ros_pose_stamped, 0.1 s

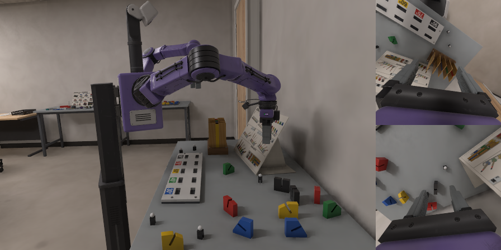R 510 -360 205, -1 0 -100, 61 80 -1, 55. L 386 176 407, 0 0 -100, 0 100 0, 94. Base. Camera -55 -1250 472, 26 95 -19, 96 -27 -5
right_pose: {position: {x: 0.5101, y: -0.3603, z: 0.2051}, orientation: {x: -0.319, y: -0.948, z: 0.002, w: 0.005}}
right_gripper: {position: 0.0551}
left_pose: {position: {x: 0.3858, y: 0.1758, z: 0.4073}, orientation: {x: -0.001, y: 1.000, z: 0.000, w: 0.001}}
left_gripper: {position: 0.0940}
base: {forward: 0.0000, left: 0.0000, turn_left: 0.000}

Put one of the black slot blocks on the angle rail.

right_pose: {position: {x: 0.5334, y: -0.3983, z: 0.1460}, orientation: {x: -0.397, y: -0.918, z: 0.000, w: -0.001}}
left_pose: {position: {x: 0.3860, y: 0.1758, z: 0.4072}, orientation: {x: -0.001, y: 1.000, z: 0.000, w: 0.001}}
